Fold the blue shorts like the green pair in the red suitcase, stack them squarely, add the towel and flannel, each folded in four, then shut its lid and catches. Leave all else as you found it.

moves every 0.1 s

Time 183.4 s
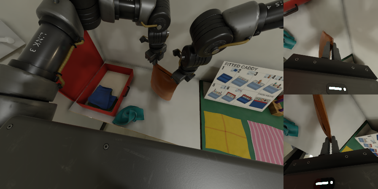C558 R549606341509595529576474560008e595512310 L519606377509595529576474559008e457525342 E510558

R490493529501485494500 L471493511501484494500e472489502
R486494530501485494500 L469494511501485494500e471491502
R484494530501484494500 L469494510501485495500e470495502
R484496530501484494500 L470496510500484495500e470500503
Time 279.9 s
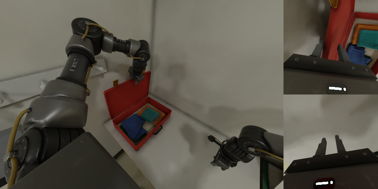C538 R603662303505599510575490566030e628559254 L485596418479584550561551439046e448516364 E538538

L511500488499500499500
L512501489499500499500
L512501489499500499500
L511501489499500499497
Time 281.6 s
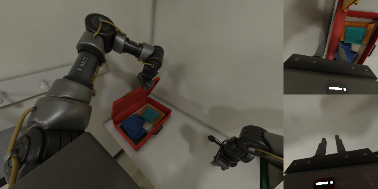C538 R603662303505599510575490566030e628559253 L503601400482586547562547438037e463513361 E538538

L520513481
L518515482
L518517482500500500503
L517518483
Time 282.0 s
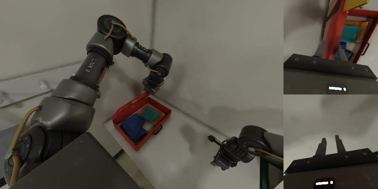C538 R603662303505599510575490566030e628559254 L510607393482586548562548438036e473515360 E538538

L517519483500500501506
L516520484501500501500
L515521485
L514522486501500501500
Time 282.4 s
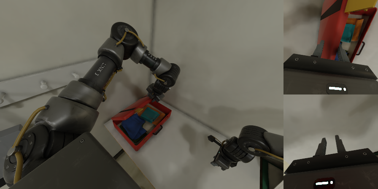C538 R603662303505599510575490566030e628559254 L517615386481585548562549439043e483520359 E538538

L513522487501500501504
L513524487502500502500
L512525488502500502503
L511525489e526518493
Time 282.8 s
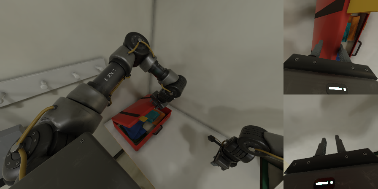C538 R603662303505599510575490566030e628559254 L522625381479584550561552440050e494527357 E538538

L510525490501500501503
L509526491502501502500
L508528492502500502504
L507528493502500502500
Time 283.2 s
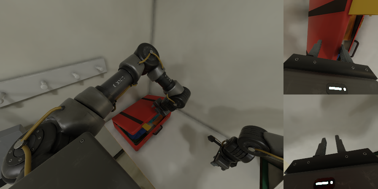C538 R603662303505599510575490566030e628559254 L526636377477582552559555441057e503536355 E538538

L506527494502500502500
L504522495
L502515497501500501500
L500507499
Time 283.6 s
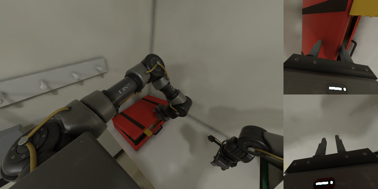C538 R603662303505599510575490566030e628559254 L528645375475580554558557442057e509545352 E538538

hold
L499500500
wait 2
L500501500
L500503500501500500503
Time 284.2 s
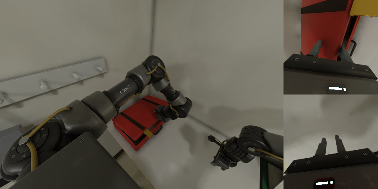C538 R603662303505599510575490566030e628559254 L528646375475580554558557442057e509545352 E538538

L500506499
L501508499
L501508499501500501500
L500508499501500501503
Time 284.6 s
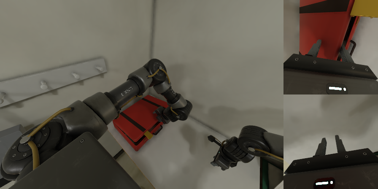C538 R603662303505599510575490566030e628559253 L529649375474579555557559443064e511548351 E538538

L500509500
L500510500
L499510500
L499509500
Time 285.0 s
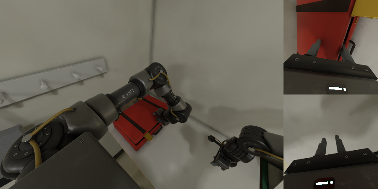C538 R603662303505599510575490566030e628559254 L529654374474579555557559443064e512552351 E538538

L499507500
L500504499500500500503
L503501497
L506500494
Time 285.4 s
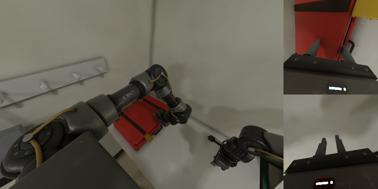C538 R603662303505599510575490566030e628559253 L530655374474579555557559443067e513554350 E538538

L507499493
L506498493
L505498495
L504499496
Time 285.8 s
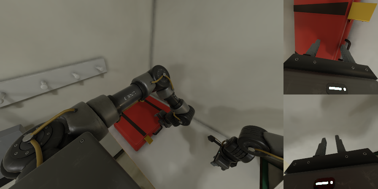C538 R603662303505599510575490566030e628559254 L532655371474579555557559443067e515554349 E538538

hold
hold
hold
R492498500501503502497 L500495500499500500495
R484497501504506504490 L499491500499500499487
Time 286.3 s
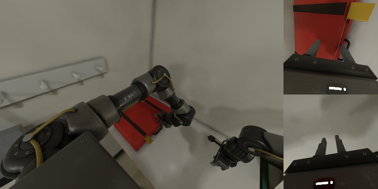C538 R603662303505599510575490565030e628560253 L532655371474579555557559443067e515554348 E538538

R474495503507509506500 L499487500498500497500
R467494504509511508484 L499485500497500497491
R462493505509513509500 L498484500497500497500
R461493506509513510495 L497487500497500497492e488482507
